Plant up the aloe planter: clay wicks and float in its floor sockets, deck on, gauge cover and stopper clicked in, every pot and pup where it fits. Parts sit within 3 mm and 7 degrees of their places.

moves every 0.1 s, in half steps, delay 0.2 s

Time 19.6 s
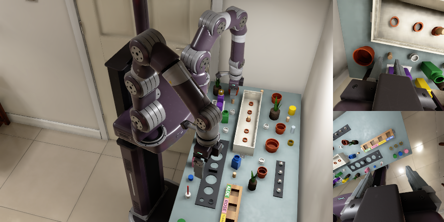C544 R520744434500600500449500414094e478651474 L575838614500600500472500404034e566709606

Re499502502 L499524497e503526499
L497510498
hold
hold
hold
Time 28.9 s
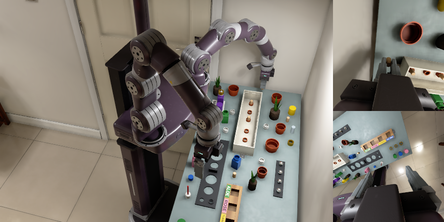C544 R520744434500600500449500414094e478651474 L618832629501600500472501404015e580724603

L460434442
L449456421
L442476409
L440492405
L439508406
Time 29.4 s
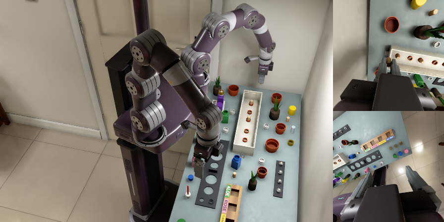C544 R520744434500600500449500414094e478651474 L610815616501600501472501404015e575701596

L441522410
L453544426
L464566447
L480584470
Re500498500 L493588489e521580503
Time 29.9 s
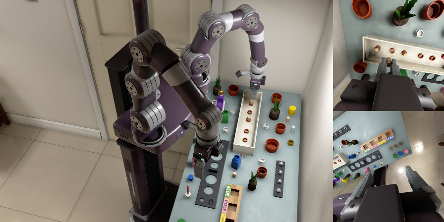C544 R520744434500600500449500414094e478651474 L597819596501600501472501404015e573696585

L498574499
L497550501
L498524499
L498506499
hold
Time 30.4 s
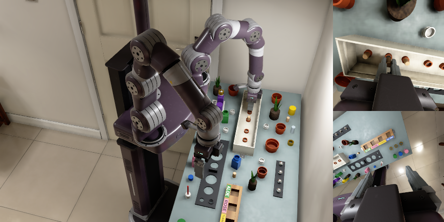C544 R520744434500600500449500414094e478651474 L595839592500600500472500404015e578713585

hold
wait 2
L497500501
L497504501
L498506499
L498508499
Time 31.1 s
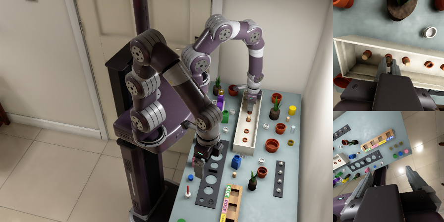C544 R520744434500600500449500414094e478651474 L595840592500600500472500404015e578714585

L498508499
L498508499
L498508499
L498508499
L497506501500500500512
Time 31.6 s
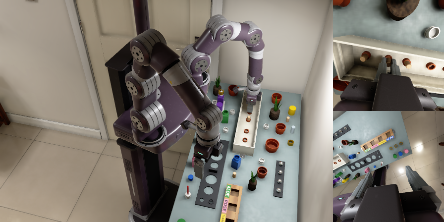C544 R520744434500600500449500414094e478651474 L595843592500600500472500404015e579717586

hold
L498500499
hold
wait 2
L497470501
L497438501
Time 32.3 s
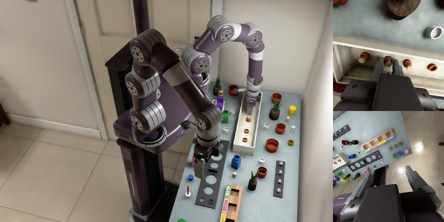C544 R520744434500600500449500414094e478651474 L595844592500600500472500404027e579718586

L498410499
L499396497500500500507
L514396492
L531404486
L562424476
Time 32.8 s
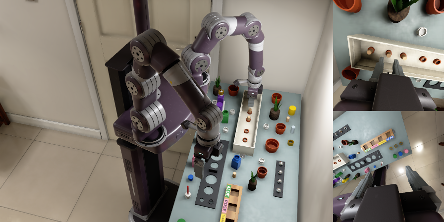C544 R520744434500600500449500414094e478651474 L595828592501600500472501404034e575703584

L585444469
L598464462
L604478461
L604488461
L603494463498500499500
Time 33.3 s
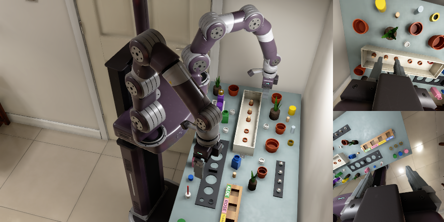C544 R520744434500600500449500414094e478651474 L612810586500600501472501404034e576693576

L596504463
L584518468
L553538480
L526558492
L505580499
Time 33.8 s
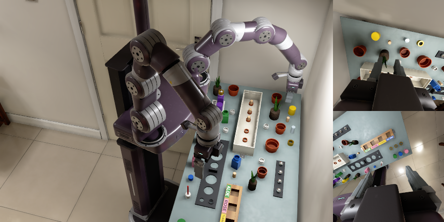C544 R520744434500600500449500414094e478651474 L638811576499600500472500404034e588705570

L500590500
L497578501
L497556501
L497528501
hold
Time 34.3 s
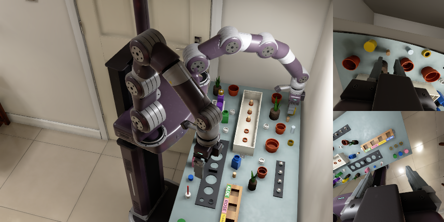C544 R520744434500600500449500414094e478651474 L641829575499600500472500404034e593723570

hold
L496498500
hold
hold
L497524501
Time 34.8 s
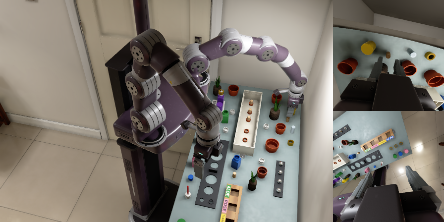C544 R520744434500600500449500414094e478651474 L641834575500600500472500404034e593726570

L496548502
L496554502
L499540502
L497524501
hold
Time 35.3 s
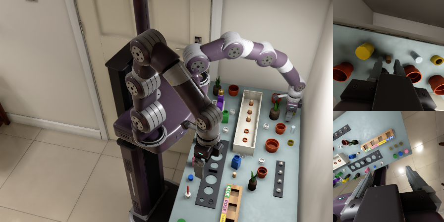C544 R520744434500600500449500414094e478651474 L641843575500600500472500404034e594733570

hold
L498498499
hold
L498498499500498500478
hold
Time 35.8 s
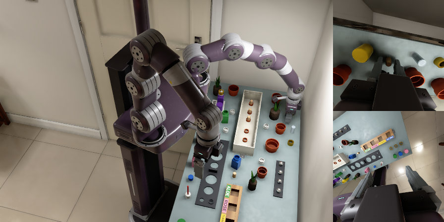C544 R520744434500600500449500414094e478651474 L641845575500600500472500404034e594737570

L497498501500500500500
hold
hold
hold
L498470499
L497442498
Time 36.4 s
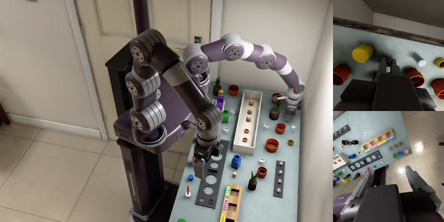C544 R520744434500600500449500414094e478651474 L641846576500600500473500404015e594737570

L497414498
L496400500
L497390501
L496392500
L496400500
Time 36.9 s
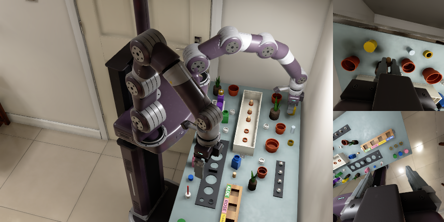C544 R520744434500600500449500414094e478651474 L641827575501600500473500404015e593722570

L492414498499498502500
L473436491499494502500
L447456483499490502500
L421476477500488500500
L407490473502486501500
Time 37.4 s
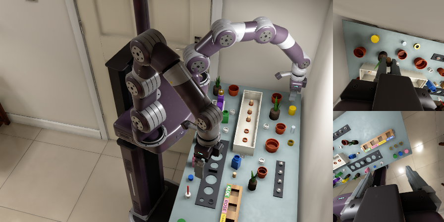C544 R520744434500600500449500414094e478651474 L638806574500600500475500403015e588702569

L411498474501488503500
L430502478499490502500
L459502488
hold
hold
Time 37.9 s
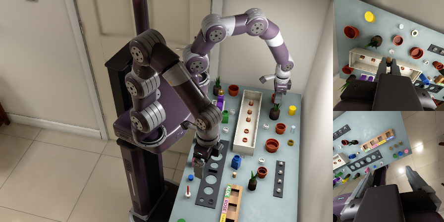C544 R520744434500600500449500414094e478651474 L618805568501600500485500401015e578690566

hold
B499500499
B493504490
B481510473
B468517455
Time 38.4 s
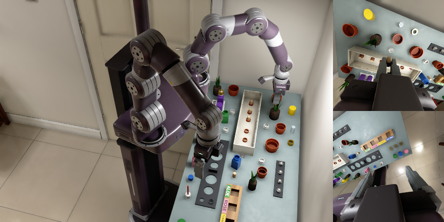C544 R520744434500600500448500414094e478651474 L617805568500600500485500401015e577690566

B459522443
B455525438
B457524441
B465519451
B477512467
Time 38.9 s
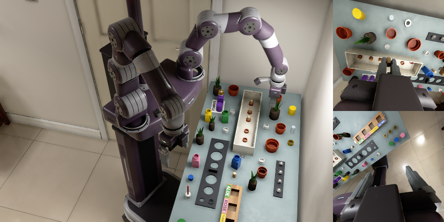C544 R494744446500600500436501424094e459651492 L612804563500600500470500405015e573689567

B491505486
hold
hold
hold
hold
